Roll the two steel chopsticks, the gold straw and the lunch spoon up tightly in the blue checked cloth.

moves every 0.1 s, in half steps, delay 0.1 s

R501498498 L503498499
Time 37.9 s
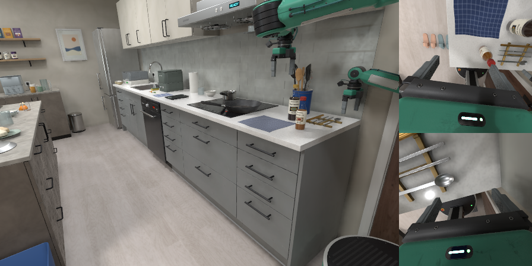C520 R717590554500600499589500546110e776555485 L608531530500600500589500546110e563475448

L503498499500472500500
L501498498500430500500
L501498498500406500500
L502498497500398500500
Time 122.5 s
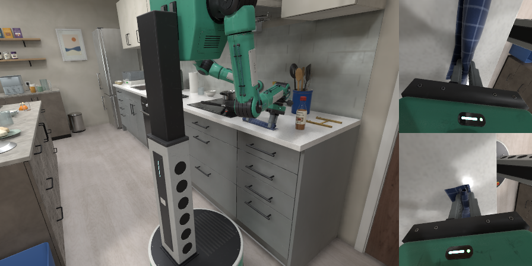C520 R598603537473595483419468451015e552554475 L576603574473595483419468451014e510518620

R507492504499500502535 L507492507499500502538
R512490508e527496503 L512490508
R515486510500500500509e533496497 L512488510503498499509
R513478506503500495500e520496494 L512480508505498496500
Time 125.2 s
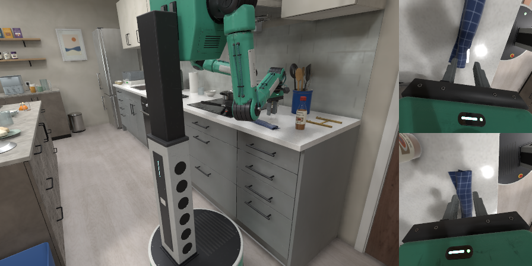C520 R598585543494599509415500448021e548555466 L579587579506599490415500448026e501510633

R443520573543500526500e451502520 L496548536460500474500
R442520574546500528500e448500521 L499548528468500479500
R444520571546500528500 L498544513482500488500
R449520564543500526500 L499540504
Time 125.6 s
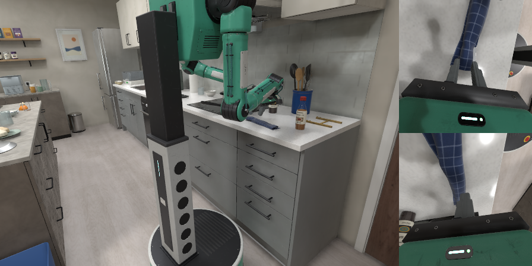C520 R586589559475588540415499448000e538556470 L578598586521591465415499448017e485517636

R460514550534500517500 L501528498
R474510533523500513500 L499520497
R486504515512500508500 L498508499
hold
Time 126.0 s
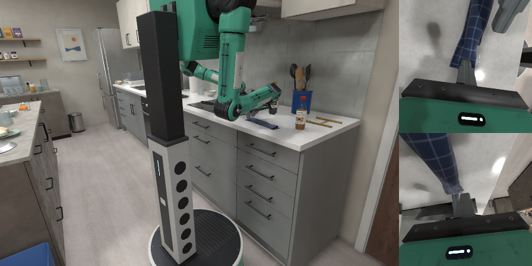C520 R578593569464573558415499448000e530555474 L579603586522591464415500448000e484520634

L498504499
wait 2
R500498500
hold
R502498501
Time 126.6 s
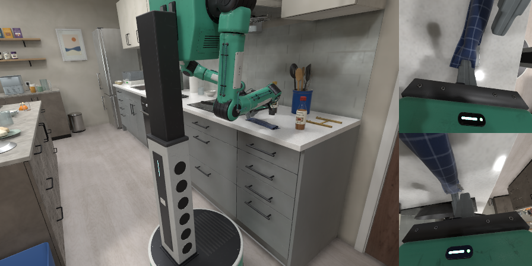C520 R578593570464573558415500448000e530555474 L579603586522590464415500448000e484520634

hold
hold
hold
R490506512501504498500
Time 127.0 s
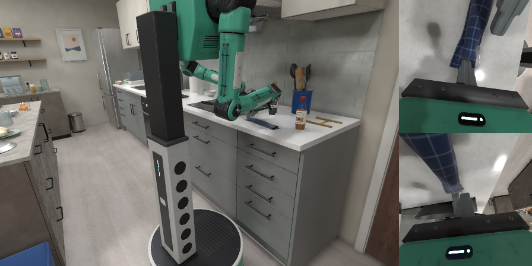C520 R578593570464573558415499448000e530555474 L579603586522590464415500448000e484520634

R478514531501508498500 L498506499
R468520546500510500500
R464524555500512500500e485498519
R467528550501510498500e501500506
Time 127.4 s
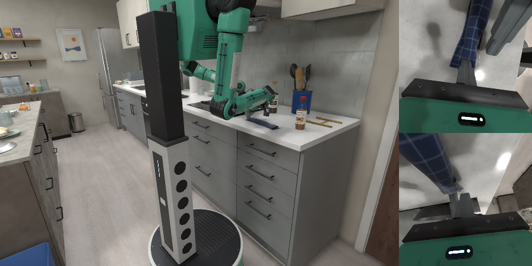C520 R573596577468573560412500453000e526555477 L579603586522590464415500448000e484520634

R477528540501506498500e503500507
R489524521500504500500
R496520507
R503514495
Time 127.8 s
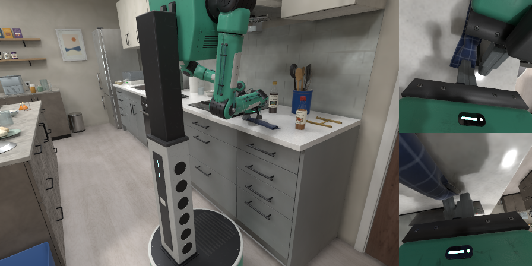C520 R569602585471573561410500457000e526554479 L579603586522590464415500448000e484520634

R512506486
R516504479
R518504476
R516504475
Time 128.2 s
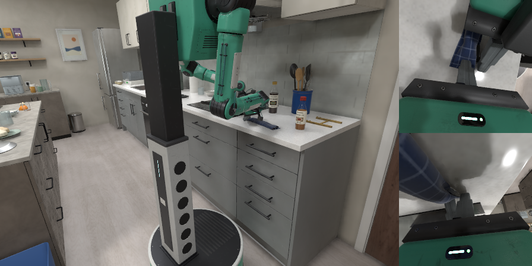C520 R571603583470573562410500457000e527555478 L579603586522590463415500448000e484520634

R515504477
hold
hold
hold
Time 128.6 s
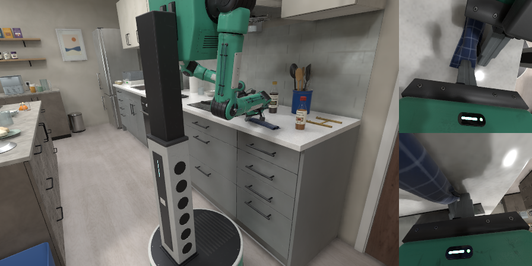C520 R572603581470573562410500457000e527555477 L579603586522590463415500448000e484520634

hold
hold
R509502487
R514502483
R516502479
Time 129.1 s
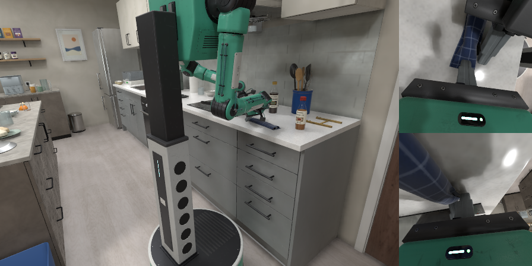C520 R573603580470573562410500457000e528555477 L579603586522590463415500448000e484520634

R517500478
R517500478
R516500479
R512500482
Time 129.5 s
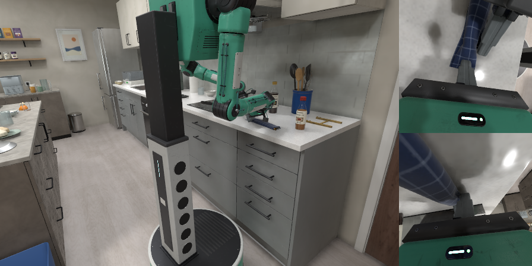C520 R576603577470573562410500457000e529555475 L579603586522590464415500448000e484520634

R511500483
hold
hold
R499494497
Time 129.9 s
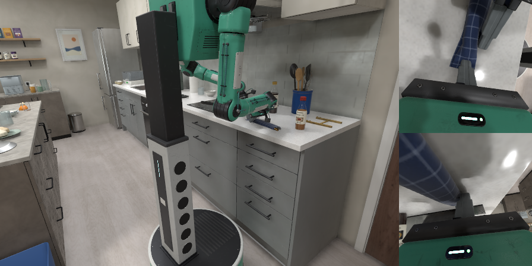C520 R578603574471573562410500457000e530555473 L579603586522590464415500448000e484520634

R498486496
R497474493500498500500
R499466487500494500500
R505462474500490500500
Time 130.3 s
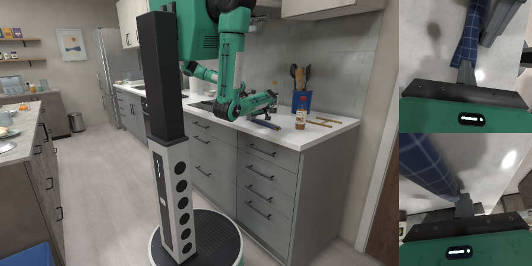C520 R578598573470573561411500455000e530556472 L579603586522590464415500448000e484520634

R510464466500488500500
R512472467500488500500
R510482478500490500500
R505490489
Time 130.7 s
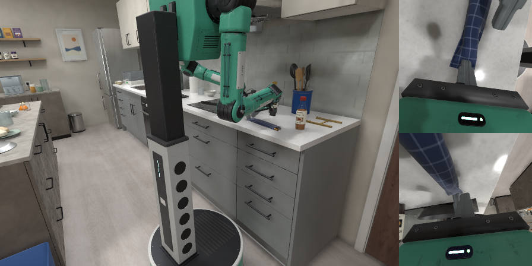C520 R580593567465573558415500448000e534556468 L579603586522591464415500448000e484520634

hold
hold
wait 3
R499502497
hold
